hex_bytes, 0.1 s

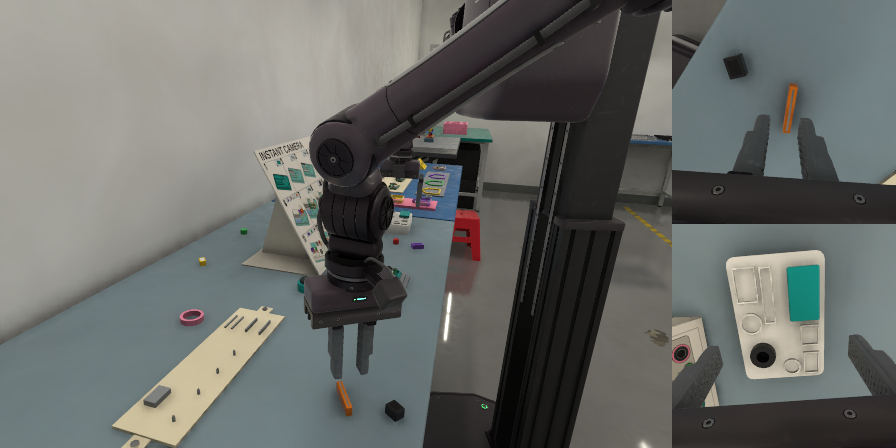R 190 307 1192, 0 100 0, 97 0 -23, 108. L 26 335 454, 0 100 0, -96 0 -29, 24. Base. Camera 391, 1 31 95, 100 -3 0

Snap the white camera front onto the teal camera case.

80C7FF81D80080080004A7FC804801800800800C80800800800
